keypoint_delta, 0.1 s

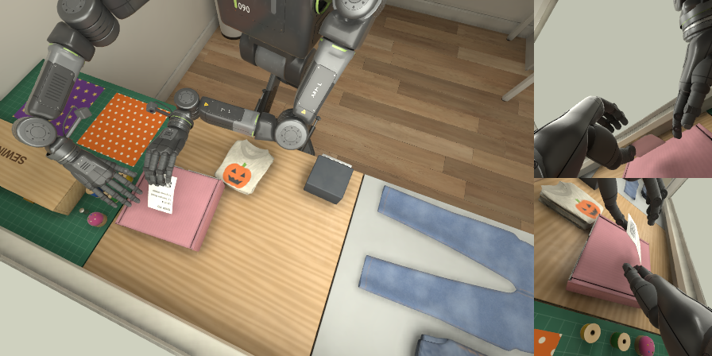R -465 676 268, -10 99 7, 80 12 -58, 29, tips 55 104 74, 27 143 96, 4 153 102, -17 145 98, -40 123 85. L -298 602 241, -19 62 -76, 15 78 60, 36, tips 15 -21 124, 21 -73 126, 4 -73 126, -12 -73 122, -28 -75 109. Base. Camera 779, -1 93 37, 100 1 0

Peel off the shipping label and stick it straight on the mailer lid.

R508502499503501498496500503t500500500i500500500m500500500r500500499 L496500487500500500500501500t500500500i500500500m500500500r500500500l500499500 B500500500
